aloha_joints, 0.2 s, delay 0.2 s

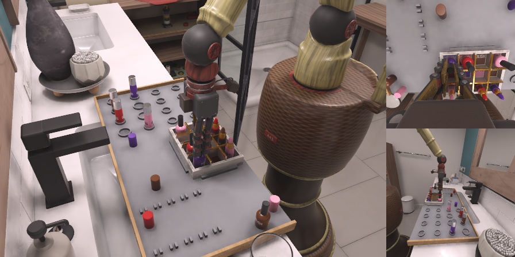R joints -8 9 32 98 0 40 16, 548 74 103, 1 0 -100, -15 -99 0, 14. Torso joints 249. Base. Camera 874 585 648, -40 -67 -63, -86 52 0
[-0.141, 0.155, 0.563, 1.706, 0.000, 0.706, 0.288, 0.10, 0.249, 0.000, 0.000, 0.000]

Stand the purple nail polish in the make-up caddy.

[-0.142, 0.156, 0.563, 1.706, -0.001, 0.705, 0.290, 0.19, 0.249, 0.000, 0.000, 0.000]
